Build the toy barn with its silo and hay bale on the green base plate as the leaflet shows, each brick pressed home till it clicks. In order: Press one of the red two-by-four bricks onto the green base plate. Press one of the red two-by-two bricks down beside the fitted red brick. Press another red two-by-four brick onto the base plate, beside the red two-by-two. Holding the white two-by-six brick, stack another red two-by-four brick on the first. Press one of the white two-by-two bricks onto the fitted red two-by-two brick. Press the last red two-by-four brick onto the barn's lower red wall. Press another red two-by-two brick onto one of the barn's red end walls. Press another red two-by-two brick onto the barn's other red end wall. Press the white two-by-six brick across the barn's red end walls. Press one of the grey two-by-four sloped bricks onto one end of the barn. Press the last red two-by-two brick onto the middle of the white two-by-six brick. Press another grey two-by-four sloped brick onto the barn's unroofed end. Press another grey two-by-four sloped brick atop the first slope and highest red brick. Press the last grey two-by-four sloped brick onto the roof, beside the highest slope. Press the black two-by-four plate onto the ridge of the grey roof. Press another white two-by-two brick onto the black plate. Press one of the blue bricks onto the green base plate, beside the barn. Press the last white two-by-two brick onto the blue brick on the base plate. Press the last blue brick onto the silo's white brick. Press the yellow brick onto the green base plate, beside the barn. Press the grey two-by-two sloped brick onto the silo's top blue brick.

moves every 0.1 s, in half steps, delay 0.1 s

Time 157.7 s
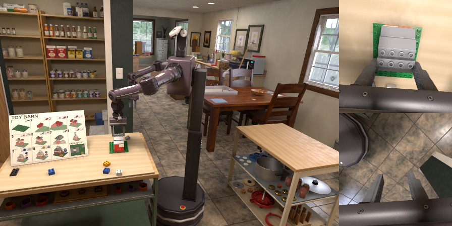C520 R423672754500600500412500548043e481577792 L422673599500600500403500474063e477574560

L502502502
L502504502
L502504500
L502508500
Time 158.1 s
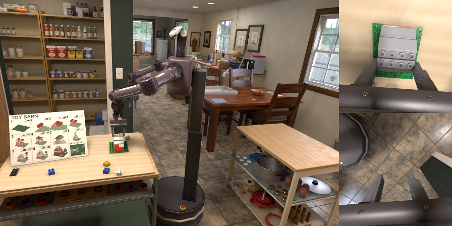C520 R423672754500600500412500548043e481577792 L422674599500600500403500475063e477575560

L502514500
L502518500
L502522500
L502518500
